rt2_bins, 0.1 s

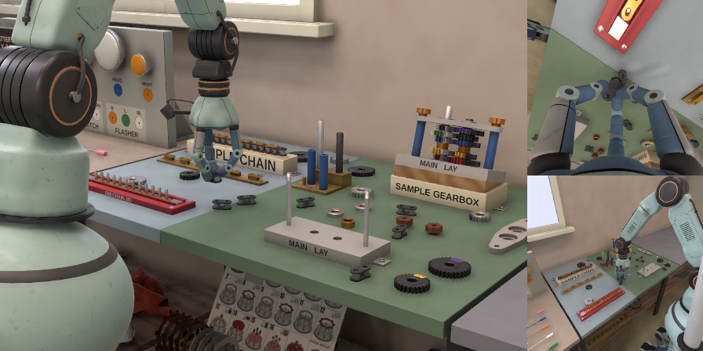R 392 78 79, -4 -1 -100, 100 7 -4, 10, tips 0 -19 146, 5 8 142, -7 8 143. Base. Camera -628 -909 480, 73 62 -28, 64 -77 -1

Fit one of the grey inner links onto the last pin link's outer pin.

0 121 143 127 128 129 128 255 128 128 128 128 128 128 128 128 128 128 128 128
